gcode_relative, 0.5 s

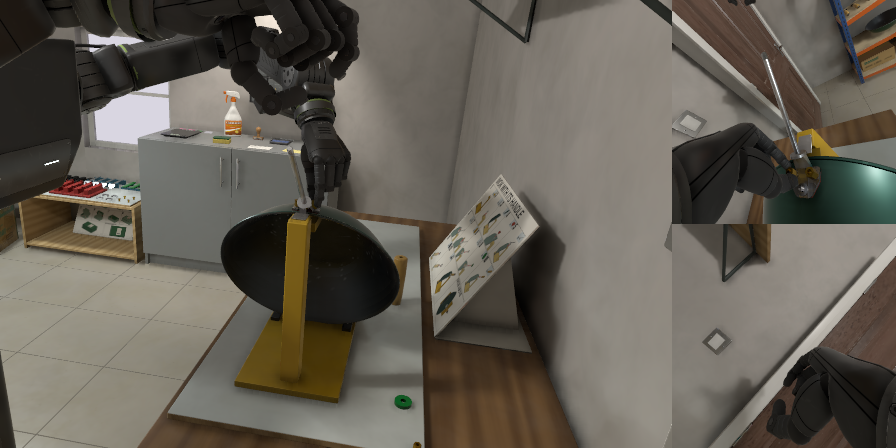R 601 -282 508, 64 0 -77, 77 0 64, 10, tips 14 23 90, 14 56 92, 5 36 62, -9 34 55, -18 33 50. L 534 100 318, 0 0 -100, -54 84 0, 1, tips 12 -30 105, 13 -51 106, 6 -37 58, -8 -34 51, -18 -33 46. Base. Camera 661 -631 538, -12 94 -33, 99 15 8

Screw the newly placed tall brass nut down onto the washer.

T1 G91 G1 X0.2 Y0.4 Z0.0
T2 G91 G1 X-0.1 Y0.4 Z0.6 A0.3 B0.4 C25.6 S4.0
T2 M100 (thumb) -0.1 2.8 0.2
T2 M100 (index) -0.2 -2.7 0.3
T2 M100 (middle) 0.1 -0.2 1.1
T2 M100 (ring) 0.1 -0.3 0.9
T2 M100 (little) -0.3 1.1 0.6
